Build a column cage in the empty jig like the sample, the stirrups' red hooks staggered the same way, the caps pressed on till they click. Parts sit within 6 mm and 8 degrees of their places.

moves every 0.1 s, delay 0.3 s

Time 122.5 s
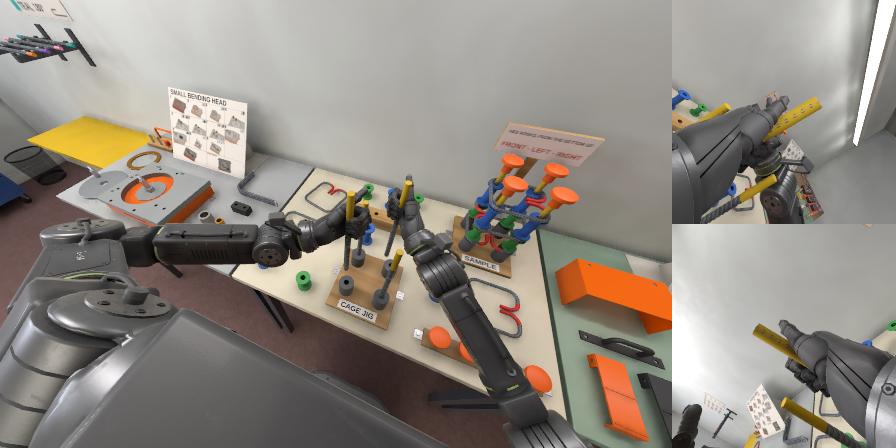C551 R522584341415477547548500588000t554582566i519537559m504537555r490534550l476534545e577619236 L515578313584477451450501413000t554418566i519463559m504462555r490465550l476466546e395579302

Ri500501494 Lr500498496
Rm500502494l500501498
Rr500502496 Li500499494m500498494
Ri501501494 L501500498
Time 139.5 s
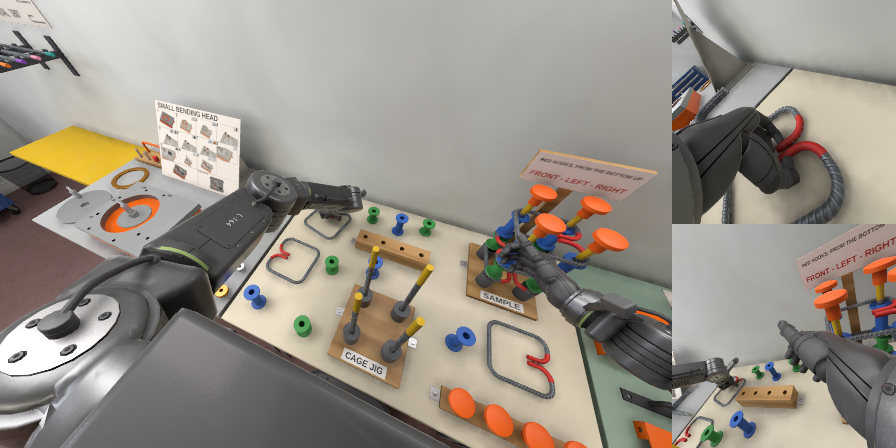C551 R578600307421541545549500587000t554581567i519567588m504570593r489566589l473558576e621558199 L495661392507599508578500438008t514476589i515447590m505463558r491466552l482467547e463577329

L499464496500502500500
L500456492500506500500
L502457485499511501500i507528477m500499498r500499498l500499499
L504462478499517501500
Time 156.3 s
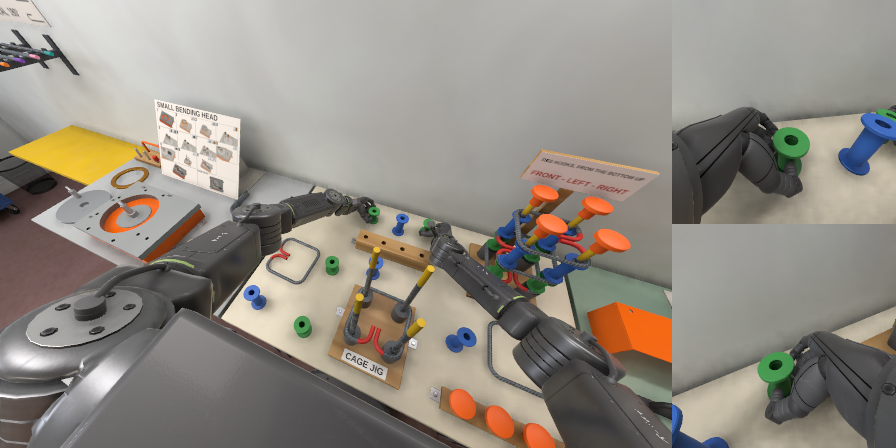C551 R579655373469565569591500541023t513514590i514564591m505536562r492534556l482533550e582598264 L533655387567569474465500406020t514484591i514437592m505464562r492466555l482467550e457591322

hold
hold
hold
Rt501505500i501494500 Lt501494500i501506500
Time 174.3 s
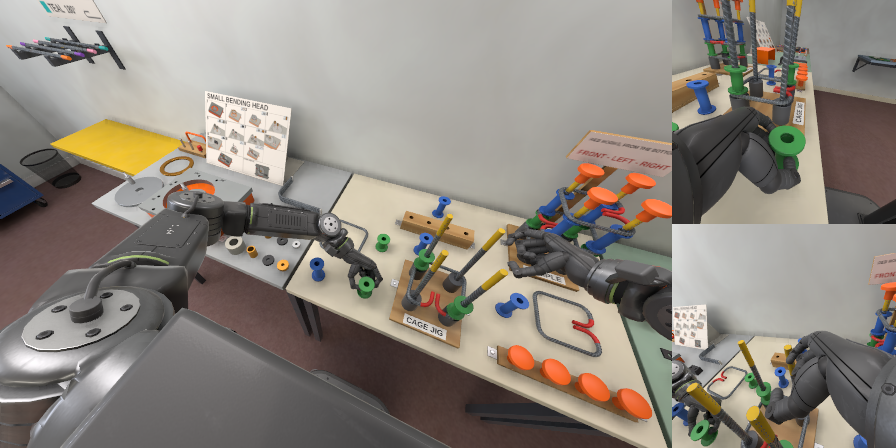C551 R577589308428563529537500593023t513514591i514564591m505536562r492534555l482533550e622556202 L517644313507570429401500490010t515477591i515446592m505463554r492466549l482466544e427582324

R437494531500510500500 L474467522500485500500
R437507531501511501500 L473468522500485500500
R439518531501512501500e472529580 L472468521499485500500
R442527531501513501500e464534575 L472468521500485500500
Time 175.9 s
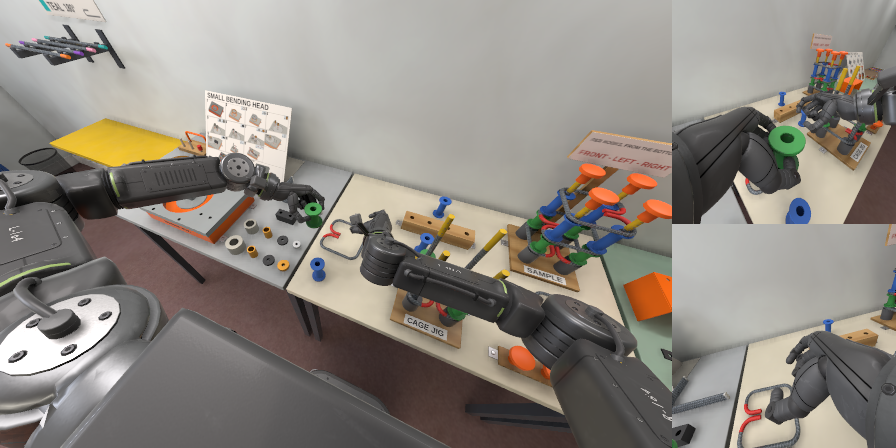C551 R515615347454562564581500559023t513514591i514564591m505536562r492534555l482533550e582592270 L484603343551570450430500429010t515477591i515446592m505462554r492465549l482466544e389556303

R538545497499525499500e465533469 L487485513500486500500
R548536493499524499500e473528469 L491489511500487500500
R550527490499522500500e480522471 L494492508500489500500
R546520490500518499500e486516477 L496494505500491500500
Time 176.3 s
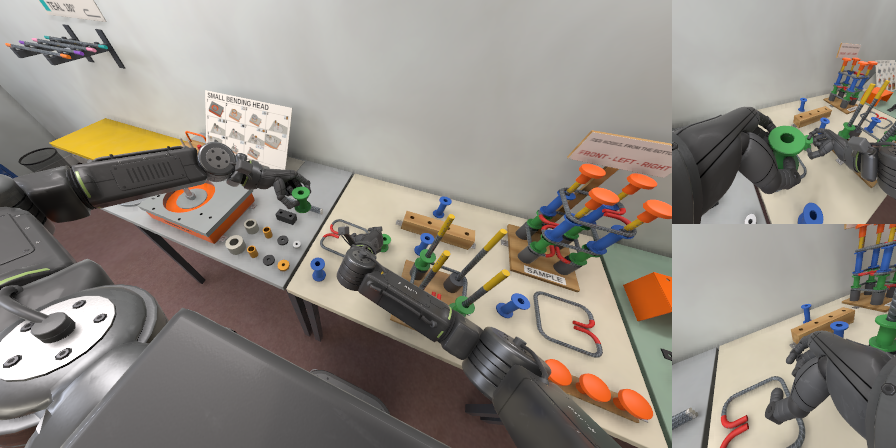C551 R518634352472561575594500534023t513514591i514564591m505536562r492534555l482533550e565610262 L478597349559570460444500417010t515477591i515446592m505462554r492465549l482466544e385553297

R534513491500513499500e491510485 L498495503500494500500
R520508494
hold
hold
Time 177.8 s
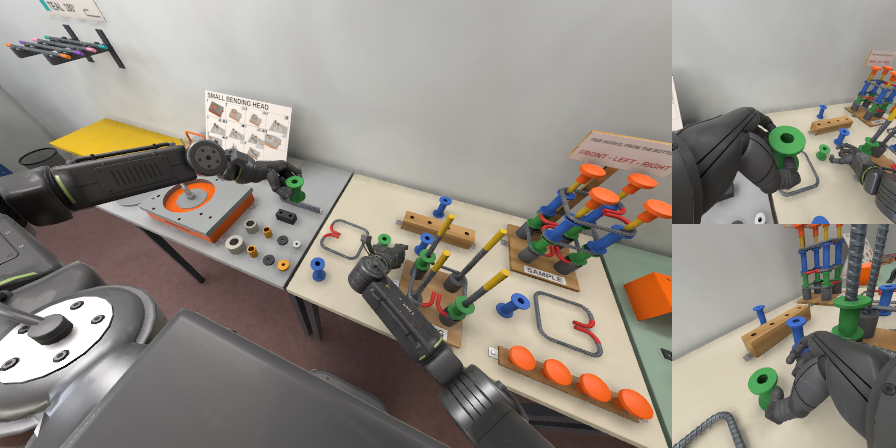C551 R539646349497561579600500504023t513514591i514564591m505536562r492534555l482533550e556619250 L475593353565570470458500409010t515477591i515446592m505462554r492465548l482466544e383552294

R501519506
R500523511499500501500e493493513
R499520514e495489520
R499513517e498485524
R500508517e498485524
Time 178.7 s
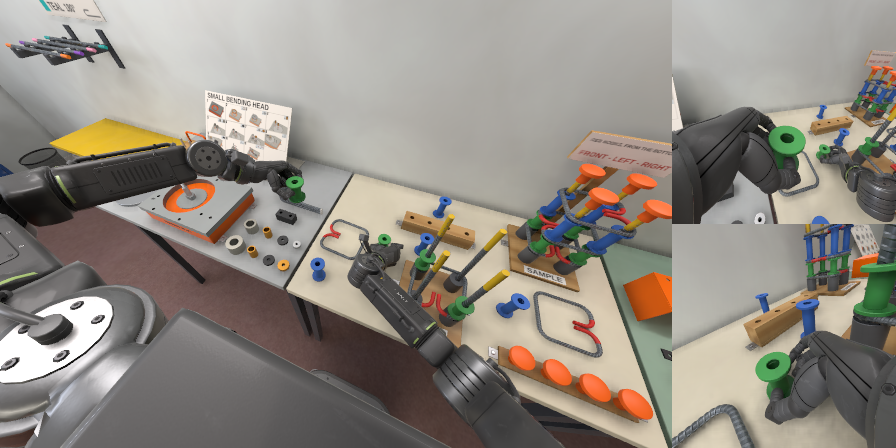C551 R538655356497562579600500504023t513514591i514564591m505536562r492534555l482533550e554615257 L475593353565570470458500409010t515477591i515446592m505462554r492465548l482466544e384552294

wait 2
Rt501505500i501495500
Rt501511500i501489501
Rt501511500i501488501
Rt501508500i501493500
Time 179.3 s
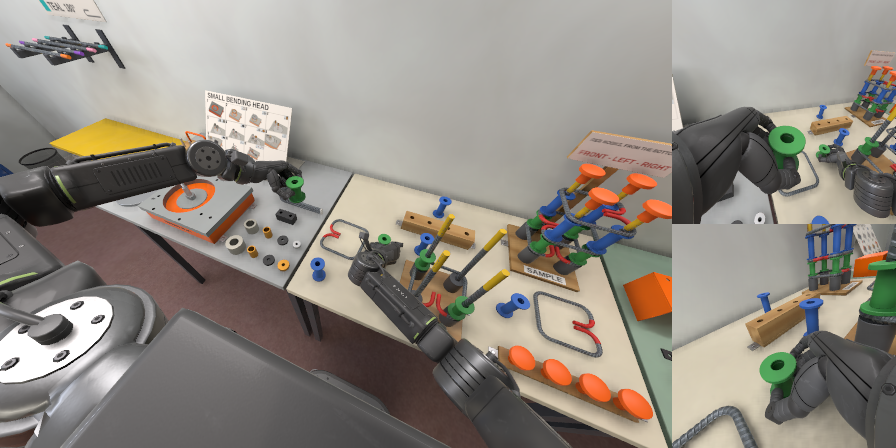C551 R539655357497562578600501504023t513514591i514564591m505536562r492534555l482533550e555613259 L475593353565570470458500409010t515477591i515446592m505462554r492465548l482466544e383552294

Rt500503500i500499499
Rt500496499i501497498
Rt500497498i501495497m500500497r500500498l500500498
hold
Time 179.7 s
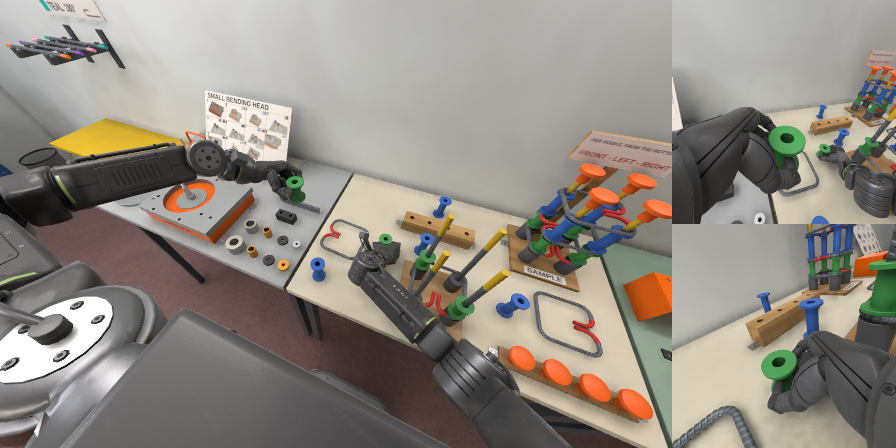C551 R538655357497562578600501504010t514523591i514555593m505536562r492534555l482533550e555613259 L475593353565570470458500409010t515477591i515446592m505462554r492465548l482466544e383552294

Rt500503499i500495499r500500497
Ri500497500m500500497l500500498
R500492499t500504499r500500498e504497504 L505498496
R500479499t500503499i501495499m500500497r500500498l501500498e511493507 L512496493
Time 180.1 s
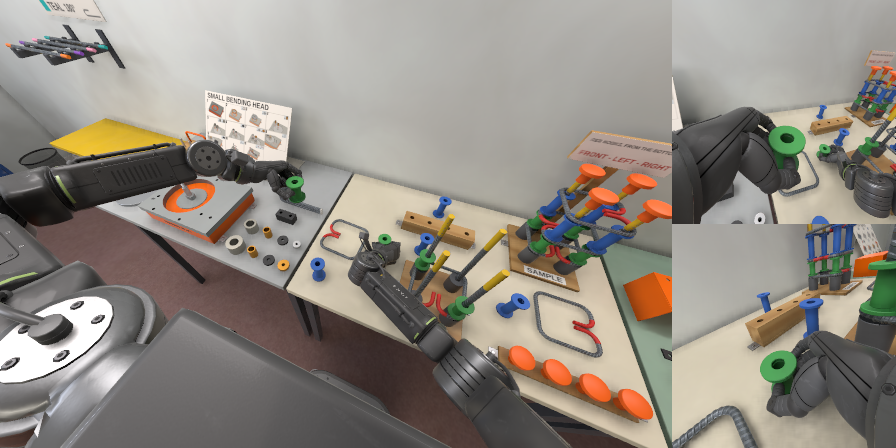C551 R539655357497562578600501504012t514520590i515552591m505536560r492534554l482533548e555613259 L475593353565570470458500409010t515477591i515446592m505462554r492465548l482466544e383552294

R497464499500497500500i501494498m500500497r500500498l501501498e514496503 L521494488
R493452498500492500500r499500498e511502495 L529492485501501500500
R487447496500486500500e505510486 L534491482
R485444495501482500500e505510484 L536490481
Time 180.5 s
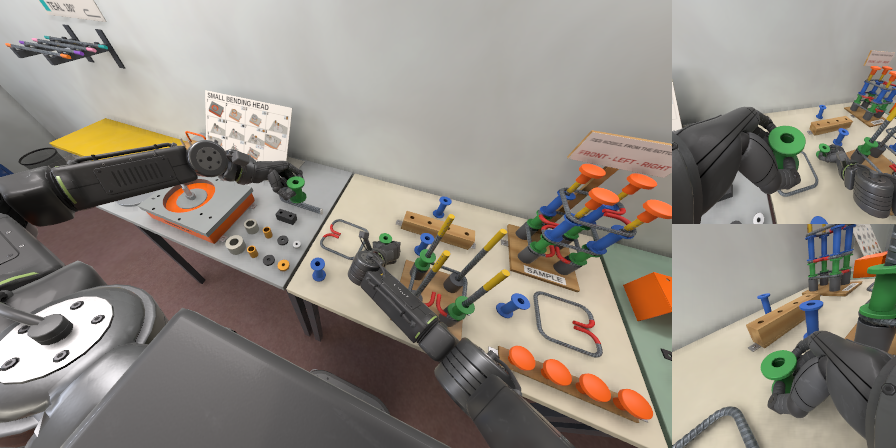C551 R538653357497562578600501504010t514523590i515553592m505536557r492534551l482533546e556613260 L476593353565570469458499409010t515477591i515446592m505462554r492465548l482466544e384552294

R486443494501479500500m500501499r500501499l500501499 L537489480500502500500
R489443494501478500500 L538487479
R493443492501477500500 L540486478500502499500
R498442491501476500500e538486504 L542486478
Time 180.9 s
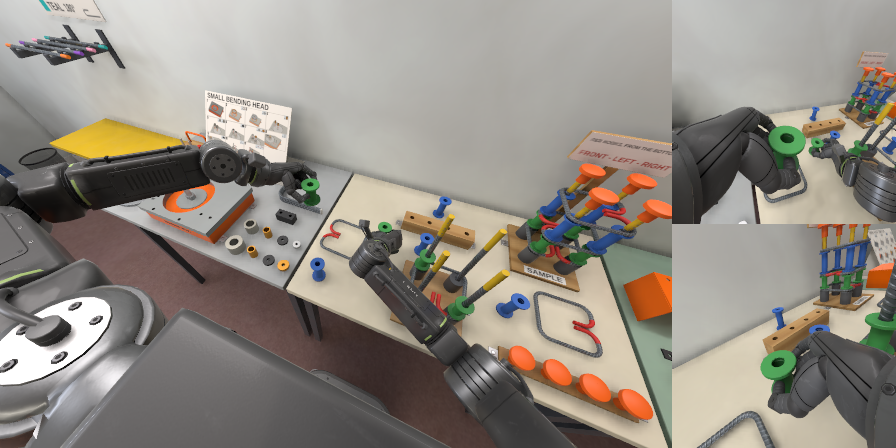C551 R534637356487563577599501516010t514523591i515553593m505536555r491534549l482534545e559614257 L486591348564570469457500410010t515477591i515446592m505462554r492465548l482466544e386553298

R503441488501476500500e545480506 L542485477500502499500
R508442486501476500500e548476505 L541485477e524500528
R514442485501476500500e547475502 L541486476500502500500
R521442483501476500500e547473498 L540487476
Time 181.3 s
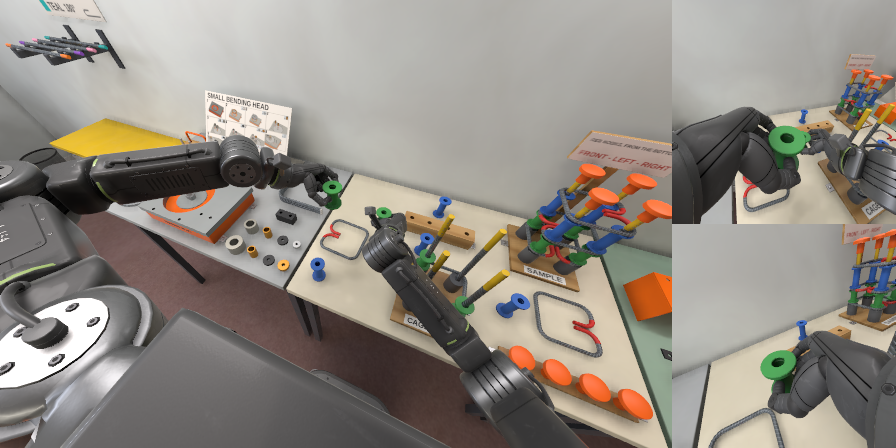C551 R531618354468562571591501541010t514523591i515553593m505537554r492535549l482535544e567613255 L499587341564570468455500411010t515477591i515446592m505462554r492465548l482466544e391554305

R527443481500477500500e550469494 L540488475500502500500
R534445479500477500500 L541489474
R539448478500477500500 L541490473
R545451476500478500500 L541492473500501500500
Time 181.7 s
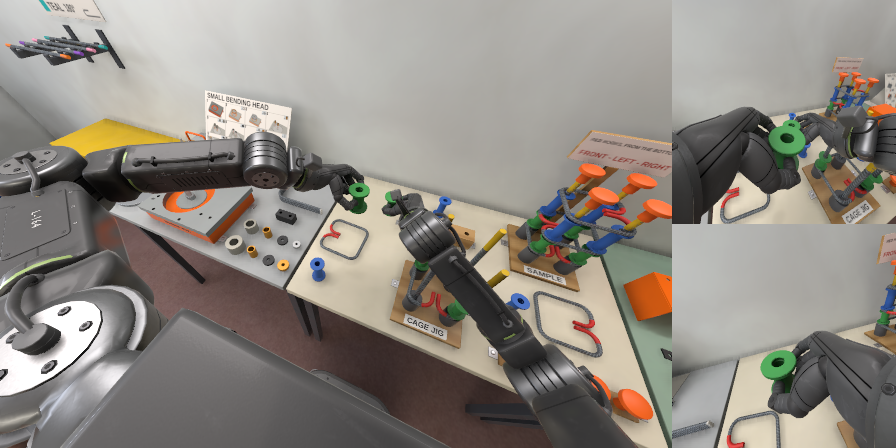C551 R533599350450562561577500564010t514523591i515553593m505537554r492535549l482535544e583605256 L512582334563570467453500412010t515477591i515446592m505462554r492465548l482466544e399554314

R550456474500479501500 L540493473
R554463472500480501500 L539495472501502499500e546503522
R557471471500481501500 L539497471e548504520
R559480469500482501500 L539498471e550502518
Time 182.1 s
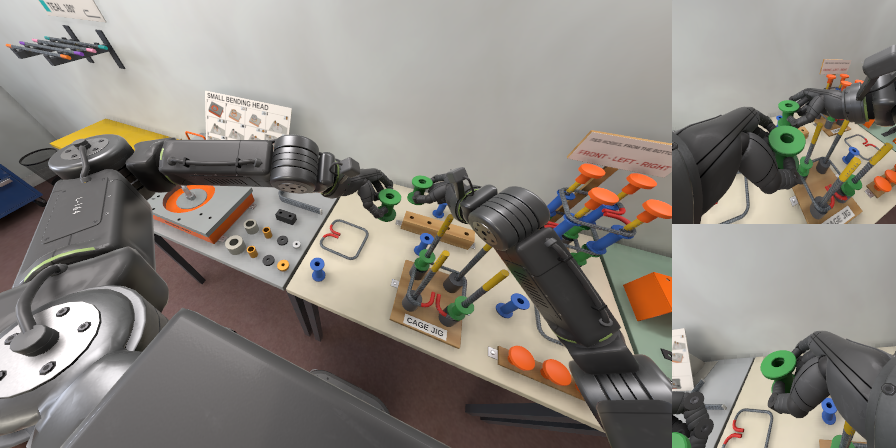C551 R544582342436562545558500581010t514523591i515553593m505537554r492535549l482535544e599594251 L525579325563570466452500412010t515477591i515446592m505462554r492465548l482466544e411555323

R558492469501484501500 L537499472500501500500
R555506468501486501500 L533501474500501500500
R547517472500489500500 L528501478
R535522477500492500500 L521501482
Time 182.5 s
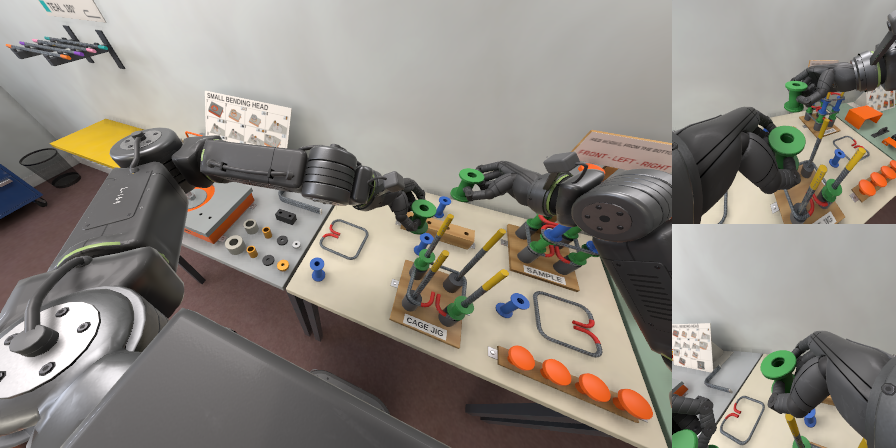C551 R562572332428562530539501592010t514523591i515553593m505537554r492535549l482535544e612584239 L538578316562570465451500413010t515477591i515446592m505462554r492465548l482466544e426556330

R521518484500495500500 L514500488
R510511491500497500500 L506500493
hold
L499500499
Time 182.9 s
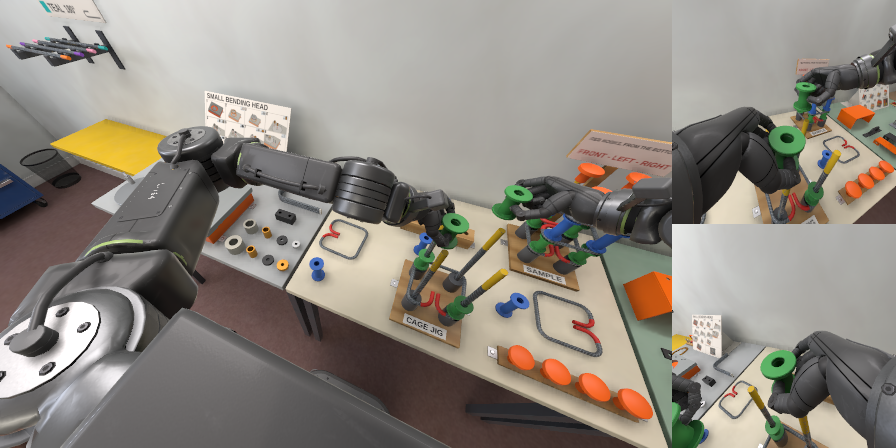C551 R578575323424561520525500597010t514523591i515553593m505537554r492535549l482535544e616582224 L548578309562570464450500414010t515477591i515446592m505462554r492465548l482466544e440557334

hold
hold
hold
hold
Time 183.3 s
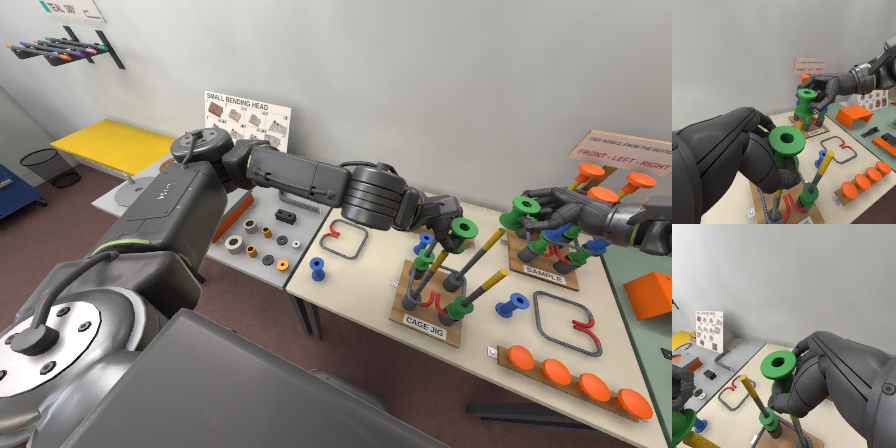C551 R581578321423561518523500597010t514523591i515553593m505537554r492535549l482535544e617582221 L550578307562570464450500413010t515477591i515446592m505462554r492465548l482466544e443558334

R497499500 L497499500
hold
hold
hold
L498500499
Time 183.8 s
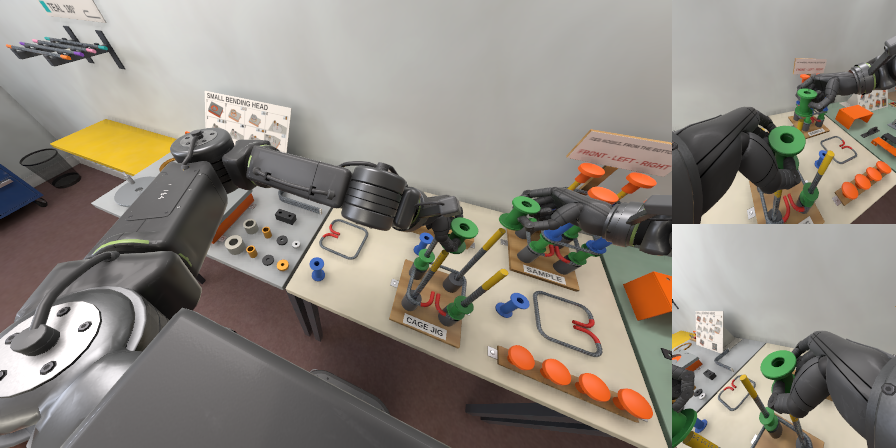C551 R581578321423561518523500597010t514523591i515553593m505537554r492535549l482535544e617582221 L550578307562570464450500414010t515477591i515446592m505462554r492465548l482466544e443558334

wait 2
R498507498501500501500 L497507498
R498515497501500503500 L497514498
R498518497t499501499i501493496r500501499 L497518497
R498515498501500502500 L498516498
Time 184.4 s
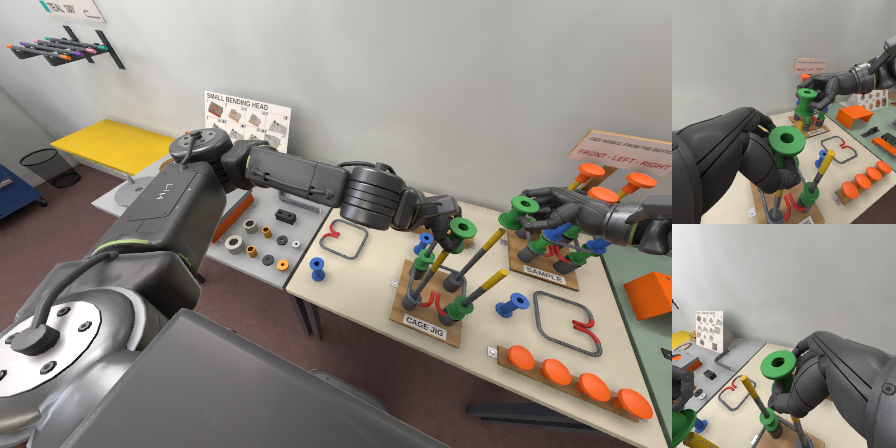C551 R581578321423561518523500597010t514523591i515553593m505537554r492535549l482535544e617582221 L550578307562570464450500414010t515477591i515446592m505462554r492465548l482466544e443558334

R498511499 L498512499
R498509499 L498510499
R499506499
hold
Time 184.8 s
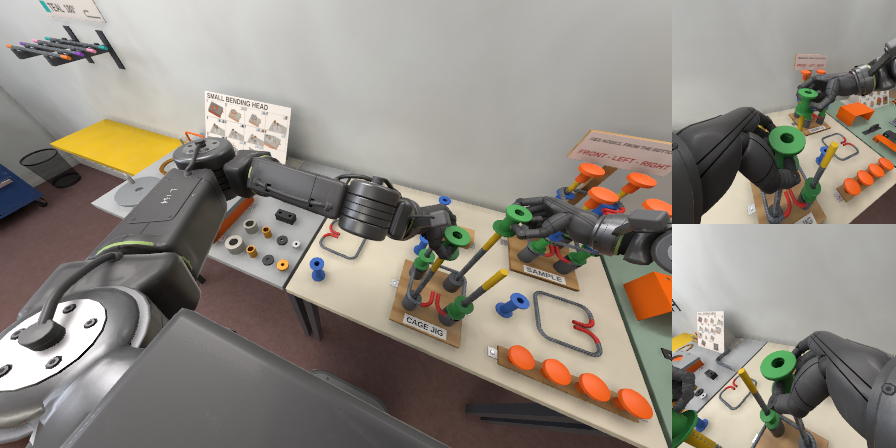C551 R580583320421559519523499597010t514522591i515553592m505537554r492535548l482535544e616585219 L550584307562570464450500414010t515477591i515447592m505462554r492465548l482466544e442562333

L499500499
hold
hold
R499511499 L499512500e498505499
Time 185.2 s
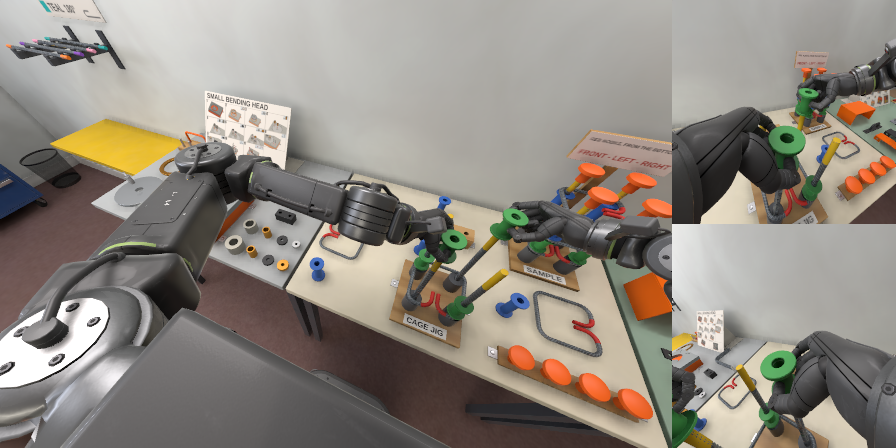C551 R580586320421559519523499597010t514522591i515553592m505537554r492536548l482535544e615586218 L549586307562570464450500414010t515477591i515446592m505462554r492465548l482466544e442564333

R499524499 L499525500501501499500e496513497
R498539499499500500500 L499539499
R498546499 L499545499501500500500
R499550499 L499549499
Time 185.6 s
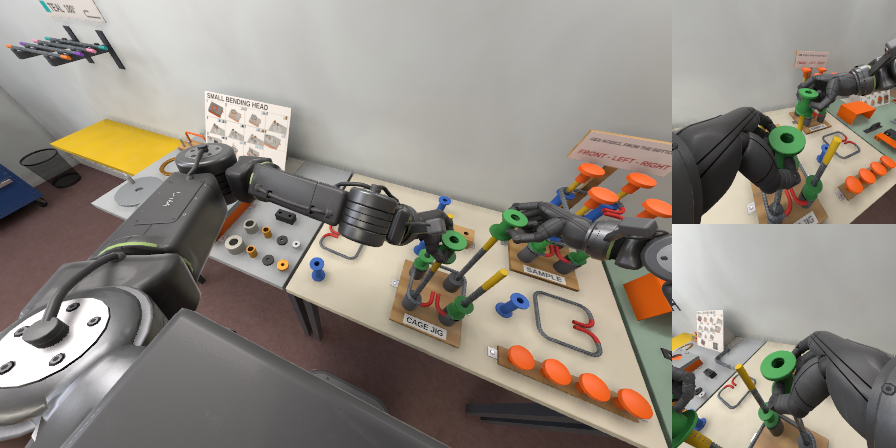C551 R580587320421559519523499597010t514522591i515553592m505537554r492536548l482535544e615586218 L550588307562570464450501414010t515477591i515447592m505462554r492465548l482466544e442564333

R499551499 L499551499e498532489
R499551499 L499552499e496530489
R499551499 L498552499e496529488
R499551499499500500500 L498551499e497529487
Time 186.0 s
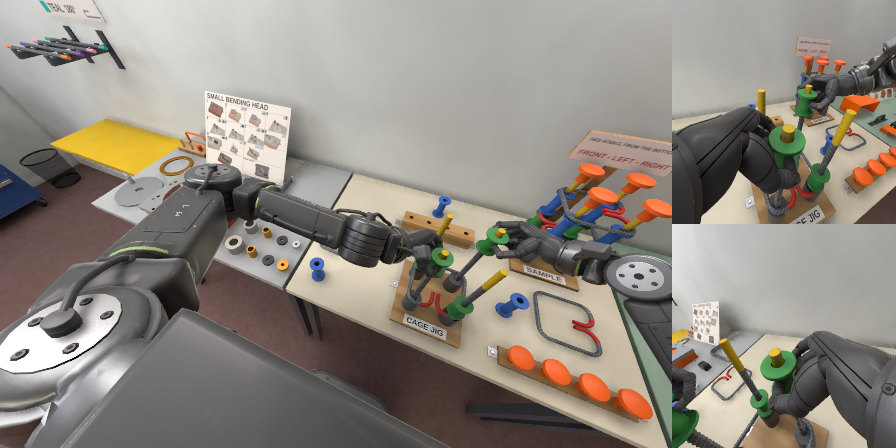C551 R580603320421559518523500597010t514522591i515553592m505537554r492536548l482535544e612591216 L550603307562570465449501414010t515477591i515447592m505462554r492465548l482466544e440573331

R499550500 L498550499e498528486
R499548500 L499548499e499526486
R498544499 L499544499501500500500e500524486
R499535499499501499500 L499535499e500519488
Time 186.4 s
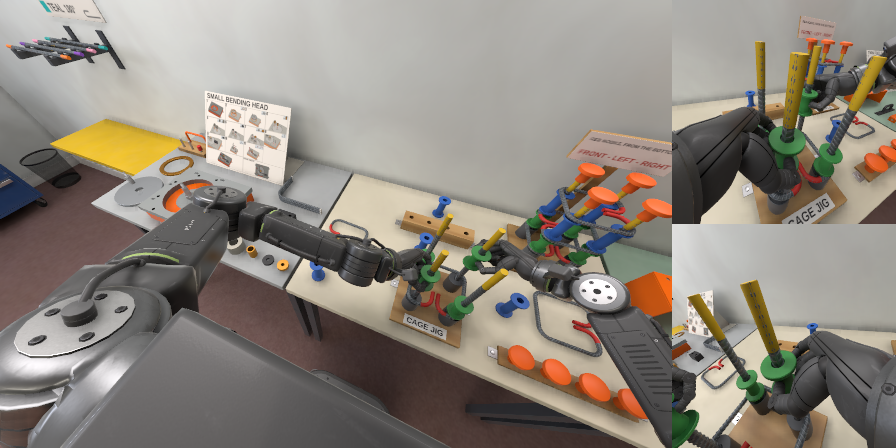C551 R580620320421558518522501597010t514522591i515553592m505537554r492536548l482535544e608597215 L550620307562570465449501414010t515477591i515447592m505462554r492465548l482466544e439583327

R499525499 L499525499e500514491
R499513499 L499514499e500507495
R499506499 Le500503498
hold
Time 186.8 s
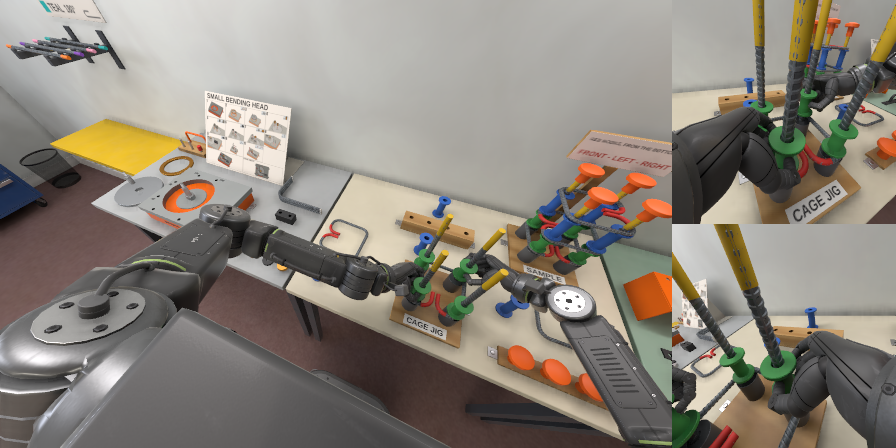C551 R580634320421559518523501597010t514522591i515553592m505537554r492536548l482535544e603603215 L550635307562570465449502414010t515477591i515447592m505462554r492465548l482466544e439591322

hold
hold
hold
hold
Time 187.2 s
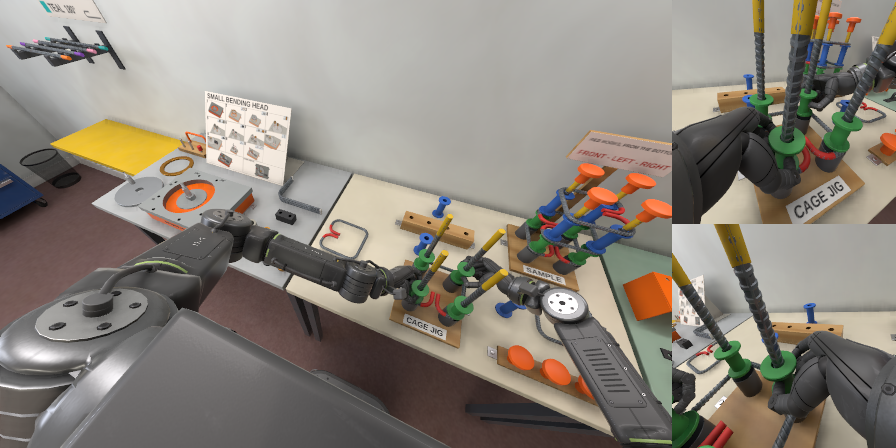C551 R580637320421559518523502597010t514522591i515553592m505537554r492536548l482535544e602604216 L550637307562571465449502414010t515477591i515447592m505462554r492465548l482466544e439593321

L500499500
hold
hold
L499499500
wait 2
Rt500501500i500497499 Lt500499500i500503499
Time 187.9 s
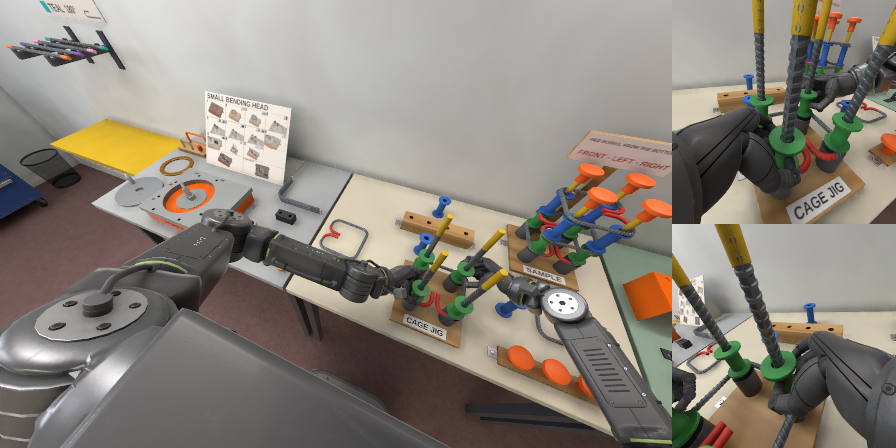C551 R580637320421559518523502597010t514522591i515553592m505537554r492536548l482535544e602604216 L550637307562571465449502414010t515477591i515447592m505462554r492465548l482466544e439593321

Rt500501500i500499500 Lt499500500i500501500
Rt500499500i500501500 Lt500501500i500499500
R499499500t500498500i500502500 Lt500502500i500498500
Rt500497500i500502500 Lt500503499i500498499
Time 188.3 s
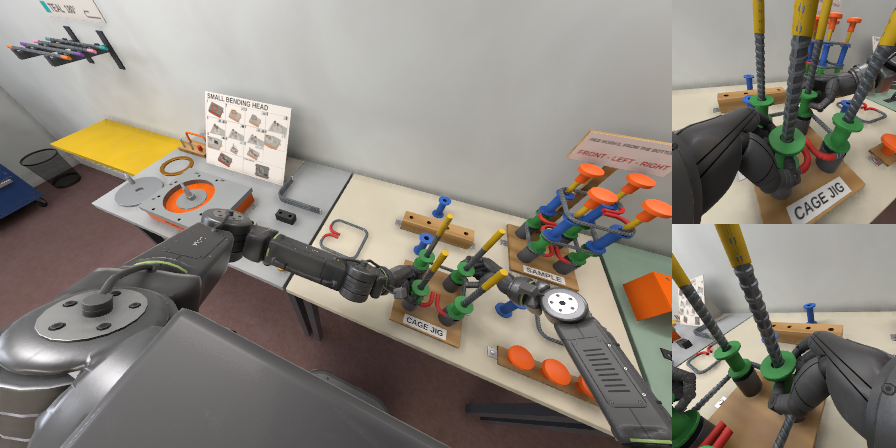C551 R580637320421559518523502597011t514522591i515553592m505537554r492536548l482535544e602604216 L550637307562571465449502414010t515478591i515446592m505462554r492465548l482466544e439593321

Rt499496500i499503500 Lt500503500i500497500
Rt499492500i499510499m500499503r500499502l500499501 Lt499508499i499491499m500501503r500501502l500501502
Rt499495499i499509499m500500505r500499504l500500503 Lt499505500m500501506r500501504l500501503
Rm500500505r500499503l500498504 Lm500501506r500501503
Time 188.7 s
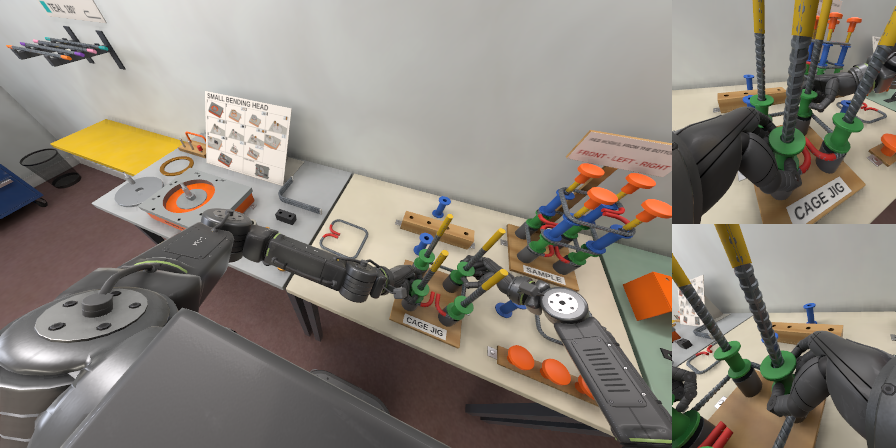C551 R580637320421559518523502597014t514520591i515555592m505537554r492536548l482535544e602604216 L550637307562571465449502414014t515480591i515444592m505462554r492465548l482466544e439593321

Ri500502500m500500505l500500503 Li499498500m500500505
R505498498m500500504r500500502 L493498503m500500503r500501503l500500501
R516495496501499500500l500500501 L481494509m500500502l500500501
R527490494l500500501 L467489517499499499500l500500501
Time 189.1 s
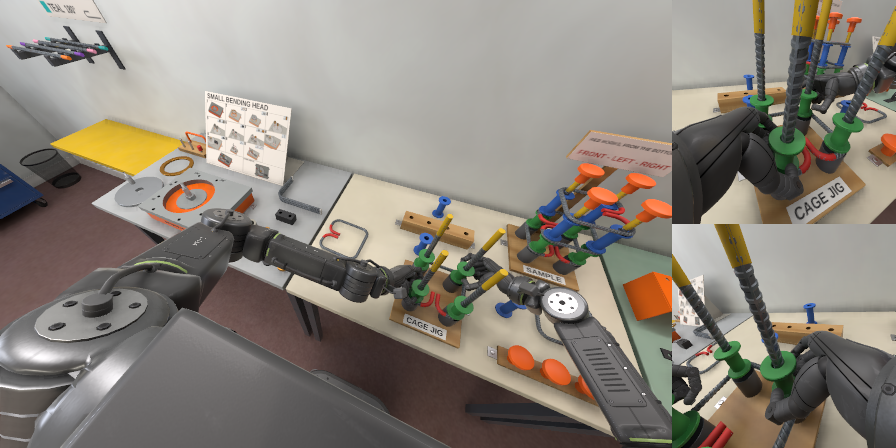C551 R580637320421559518523502597024t513514590i513564591m505537559r492534551l482534547e602604216 L550637307562571465449502414023t514486591i514436591m505464559r492466551l482467546e439593321

R532485493r500500502 L455483523m500500501r500500502l501501503e455473503
R528476495l500500501 L449477528499498499500e450466501
R518465499 L448469530499497499500e448459499
R508454503r500499502l501499501 L450462531499496498500e450457495
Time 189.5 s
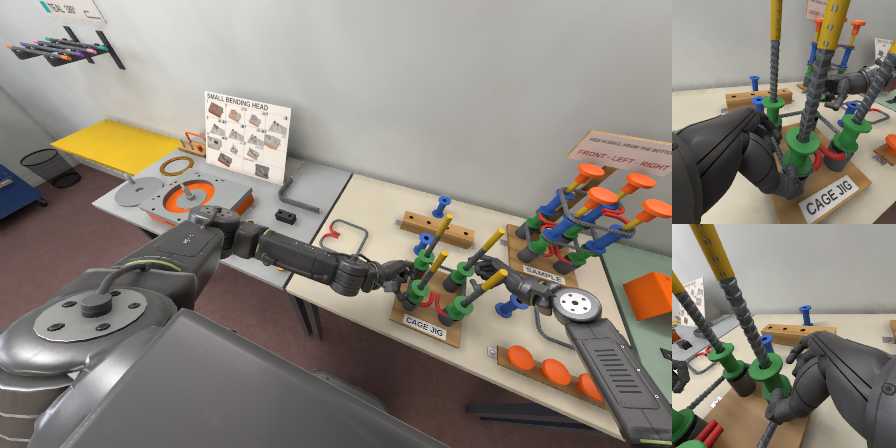C551 R586635319421559518522501597024t513514590i514564592m505537562r492534553l482534548e603604216 L543635311562570465450502413023t514486591i513436592m505464562r492467554l482467548e434591321

R501445505 L454456531499496498500
R498440506r500500501 L458452531498495498500
R497437507500500499500 L462448531498495498500
R496437506 L464447531498495498500
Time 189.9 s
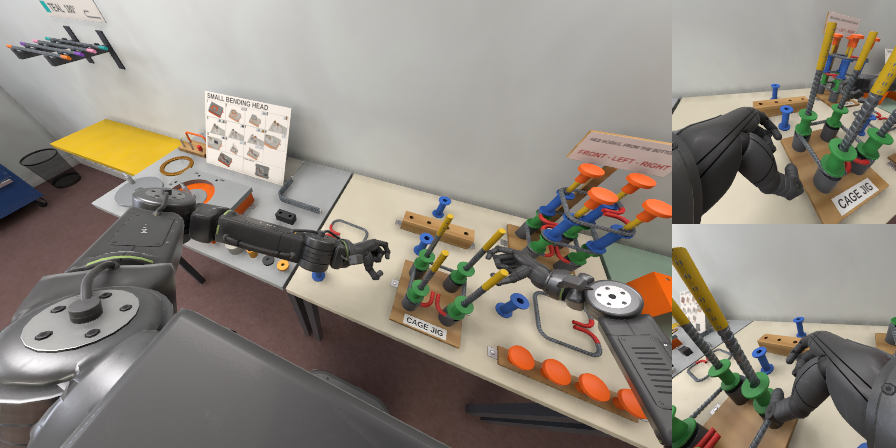C551 R592623319421559518522501597024t513514590i514564592m505537562r492534555l482533550e607599215 L527625321565569467453502412023t514486591i513436592m505464562r492467555l482468550e417579321

R495437505500501498500 L464446531499494497500
R492438502500501498500 L461450529498494497500
R490440500499501497500 L457455526498493497500
R487447497499501497500e510478509 L456465520498494497500
